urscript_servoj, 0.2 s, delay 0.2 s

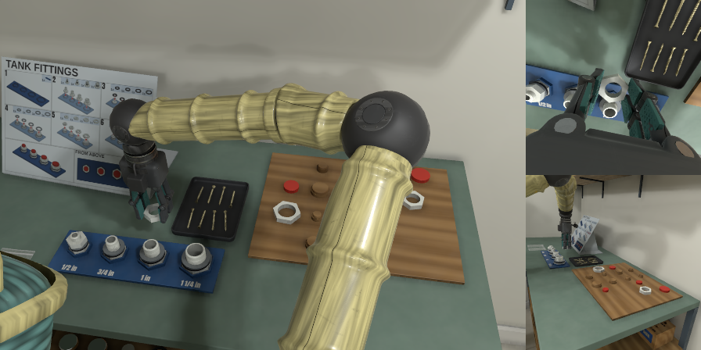R joints 122 17 65 103 -62 -72 78, 668 87 94, 0 0 -100, -8 -100 0, 42. Torso joints 510. Base. Camera -39 -262 869, 73 11 -67, 14 -99 -1
servoj([2.1230, 0.3046, 1.1421, 1.7892, -1.0892, -1.2554, 1.3668])
rq_move(160)
set_torso([0.510])
set_base([0.000, 0.000, 0.0000])

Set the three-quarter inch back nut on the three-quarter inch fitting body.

servoj([2.1391, 0.2114, 1.1858, 1.8413, -1.0692, -1.2151, 1.4499])
rq_move(171)
